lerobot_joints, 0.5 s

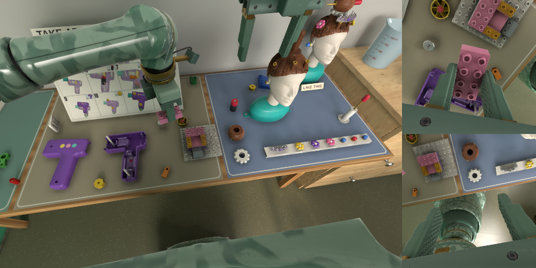R joints 132 40 -101 108 153 -113 102, 441 -170 351, 0 0 -100, 1 -100 0, 71. L joints 93 16 -87 93 121 -113 40, 479 28 168, -1 1 -100, -96 -28 0, 31. Torso joints 284. Base. Head -9 57. Camera 157 -11 545, 53 -8 -84, -15 -99 0
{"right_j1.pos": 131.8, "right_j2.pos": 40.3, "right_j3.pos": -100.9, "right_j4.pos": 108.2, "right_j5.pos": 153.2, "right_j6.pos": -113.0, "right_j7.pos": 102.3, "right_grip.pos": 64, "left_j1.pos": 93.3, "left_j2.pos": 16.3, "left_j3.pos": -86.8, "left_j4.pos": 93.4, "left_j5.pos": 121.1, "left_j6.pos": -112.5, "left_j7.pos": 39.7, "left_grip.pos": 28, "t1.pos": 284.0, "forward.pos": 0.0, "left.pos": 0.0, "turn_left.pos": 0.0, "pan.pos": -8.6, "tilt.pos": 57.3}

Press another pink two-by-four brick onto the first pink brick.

{"right_j1.pos": 131.9, "right_j2.pos": 40.0, "right_j3.pos": -101.1, "right_j4.pos": 107.7, "right_j5.pos": 153.6, "right_j6.pos": -113.3, "right_j7.pos": 102.3, "right_grip.pos": 64, "left_j1.pos": 83.9, "left_j2.pos": 4.1, "left_j3.pos": -86.1, "left_j4.pos": 78.5, "left_j5.pos": 108.8, "left_j6.pos": -109.2, "left_j7.pos": 20.5, "left_grip.pos": 1, "t1.pos": 284.0, "forward.pos": 0.0, "left.pos": -0.1, "turn_left.pos": 0.0, "pan.pos": -8.6, "tilt.pos": 57.3}
